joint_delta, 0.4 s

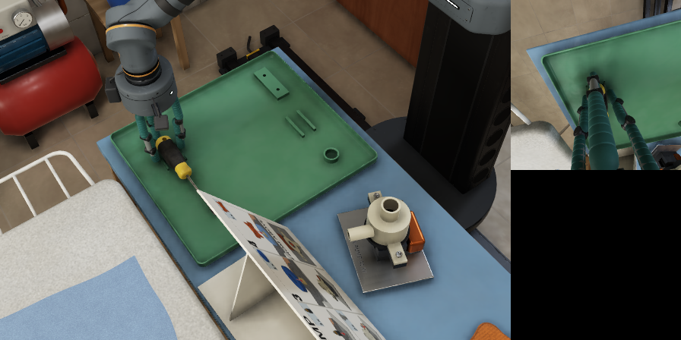R joints -16 30 72 52 -18 66 28, 693 -77 844, 0 0 -100, -87 -49 0, 50. Torso joints 803. Base. Camera 933 727 1862, -28 -51 -81, -83 55 -6

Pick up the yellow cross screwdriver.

R499500502499498498503490
